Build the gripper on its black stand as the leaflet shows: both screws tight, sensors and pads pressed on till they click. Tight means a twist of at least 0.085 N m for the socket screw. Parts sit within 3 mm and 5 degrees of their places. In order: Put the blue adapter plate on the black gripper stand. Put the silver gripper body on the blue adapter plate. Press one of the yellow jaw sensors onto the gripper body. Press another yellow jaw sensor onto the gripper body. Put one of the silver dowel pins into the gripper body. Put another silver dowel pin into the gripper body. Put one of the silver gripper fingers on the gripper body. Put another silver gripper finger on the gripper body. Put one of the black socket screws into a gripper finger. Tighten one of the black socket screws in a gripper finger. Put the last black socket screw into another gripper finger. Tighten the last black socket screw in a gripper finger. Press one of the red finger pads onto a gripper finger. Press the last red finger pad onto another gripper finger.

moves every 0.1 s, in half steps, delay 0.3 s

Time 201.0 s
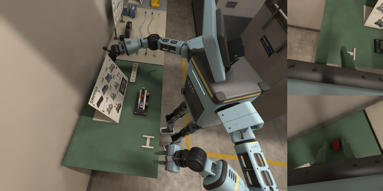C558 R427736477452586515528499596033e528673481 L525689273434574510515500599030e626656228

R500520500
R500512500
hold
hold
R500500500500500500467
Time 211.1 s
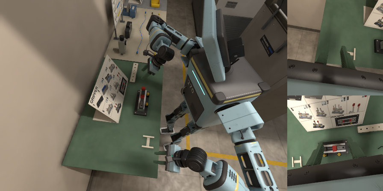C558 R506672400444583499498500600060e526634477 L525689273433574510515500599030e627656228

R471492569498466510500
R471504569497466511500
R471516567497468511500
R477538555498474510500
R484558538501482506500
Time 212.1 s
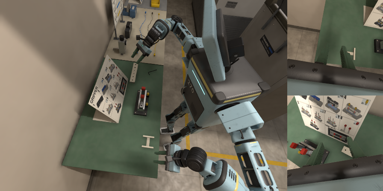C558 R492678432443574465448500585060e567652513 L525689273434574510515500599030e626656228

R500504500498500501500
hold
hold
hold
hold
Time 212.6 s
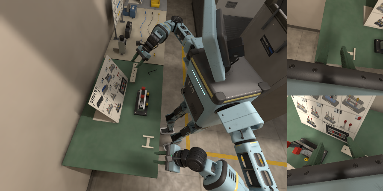C558 R492687432443574465448500585060e569653514 L525689273434574510515500599030e626656228

hold
hold
hold
hold
hold
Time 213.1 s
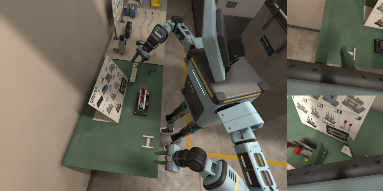C558 R492687432443574465448500585060e569653514 L525689273434574510515500599030e626656228

hold
hold
hold
hold
hold
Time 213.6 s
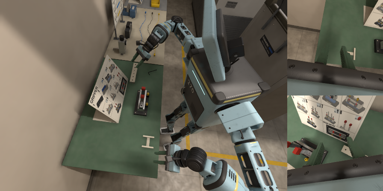C558 R492687432443574465448500585060e569653514 L525689273434574510515500599030e626656228

done
